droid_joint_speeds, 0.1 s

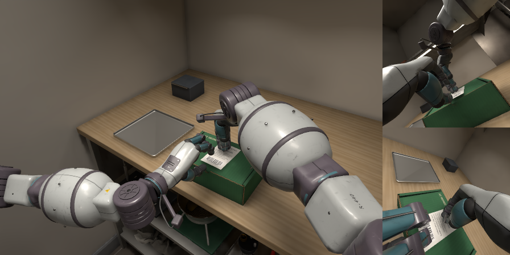R joints 89 30 -77 89 61 -57 20, 803 25 99, 1 0 -100, 76 65 1, 0, tips 20 53 152, 29 63 154, 6 61 153. L joints 52 34 -67 121 -44 -73 80, 691 19 125, 82 1 -57, -57 0 -82, 30, tips 21 -33 153, 29 -83 154, 6 -83 154. Torso joints 513. Base. Camera 188 -345 660, 64 52 -56, 60 -80 -5

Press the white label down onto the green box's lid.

[-0.05, 0.11, -0.01, 0.30, -0.12, -0.06, 0.21, 1.00, 0.000, 0.000, 0.000, 0.000, 0.000, 0.000, 0.000, 0.000, 0.000, -0.03, 0.27, 0.10, 0.35, 0.13, -0.06, -0.08, 0.58, 0.000, 0.032, 0.000, 0.000, -0.035, 0.000, 0.000, -0.035, 0.000, 0.000, 0.000, 0.000, 0.00]
